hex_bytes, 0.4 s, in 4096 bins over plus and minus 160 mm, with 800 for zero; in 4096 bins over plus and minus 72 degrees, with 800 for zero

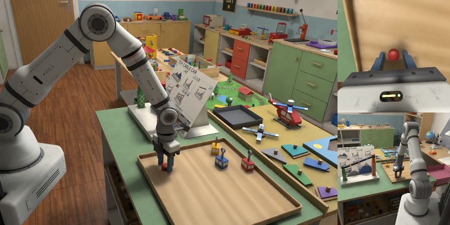R 9 645 871, 0 100 0, 60 0 -80, 48. Base. Camera 668, 2 43 90, 100 -4 0

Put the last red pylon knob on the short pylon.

8018007F9800800800FFF800800800
